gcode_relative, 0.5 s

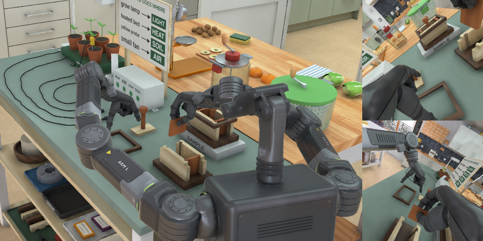R 486 94 170, 20 30 -93, 89 35 30, 5, tips 17 40 122, 22 61 124, 3 59 122, -10 40 66, -21 39 60. L 656 229 89, -4 -5 -100, -34 94 -3, 72, tips 15 13 123, 15 -106 124, 6 -44 74, -10 -40 66, -21 -39 60. Base. Camera -887 557 947, 83 -29 -47, -30 -95 5

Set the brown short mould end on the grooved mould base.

T1 G91 G1 X-0.6 Y2.3 Z-24.5 A0.6 B0.7 C-1.1 S0.0
T2 G91 G1 X10.7 Y14.5 Z-39.3 A3.0 B-4.1 C-1.1 S72.1
